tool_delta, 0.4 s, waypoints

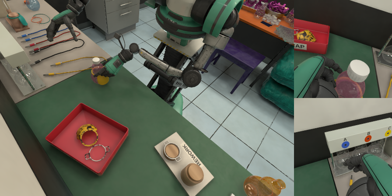R -359 481 688, 9 76 -64, -99 0 -14, 96, tips 15 -12 123, 21 106 124, 4 107 125, -12 107 122, -28 105 102. L -196 620 637, -75 63 20, 26 0 96, 54, tips 15 0 124, 15 -94 125, 6 -44 74, -10 -40 66, -21 -39 59. Base. Camera 711, 8 80 60, 99 -10 0

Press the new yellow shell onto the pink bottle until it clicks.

R500500500t499499500i500500500r500501500l500500500 L501502499500501500484t500490500i500509500m500500500r500500499l500500499 B500500500
